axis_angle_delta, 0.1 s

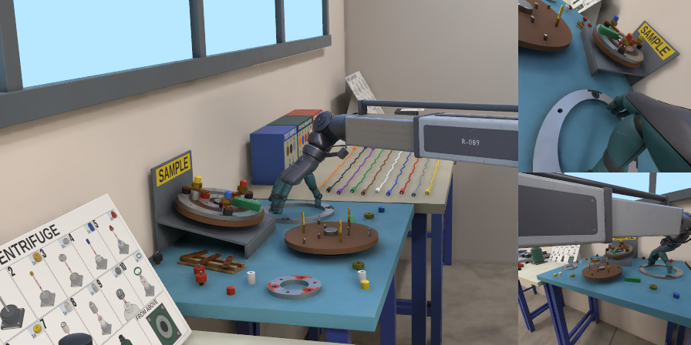R 675 -352 870, 3 -7 -100, 71 70 -3, 93, tips 15 -15 119, 21 108 116, 4 110 120, -12 110 117, -28 106 95. Base. Camera 248 1480 1369, 27 -94 -21, -96 -27 -4

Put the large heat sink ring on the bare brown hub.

position: 0.0 0.1 -1.0; thumb: 0.0 0.0 0.0; index: 0.0 0.0 0.0; middle: 0.0 0.0 0.0; ring: 0.0 0.1 -0.1; little: 0.0 0.0 0.0
